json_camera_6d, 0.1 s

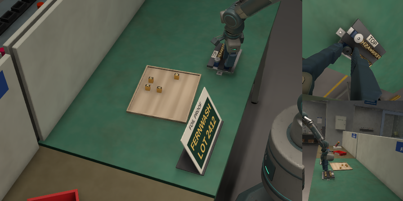R 310 -176 1833, 2 54 84, -8 -84 54, 27. Base. Camera 1225, -3 -71 -70
{"arm": {"position": [0.310, -0.176, 1.833], "rotation": [-0.997, 0.076, -0.027, -0.079, -0.840, 0.536], "gripper": 0.027}, "base": [0.000, 0.000, 0.000]}

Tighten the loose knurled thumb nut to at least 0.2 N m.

{"arm": {"position": [0.305, -0.175, 1.831], "rotation": [-0.884, 0.343, -0.318, -0.461, -0.753, 0.470], "gripper": 0.027}, "base": [0.000, 0.000, 0.000]}
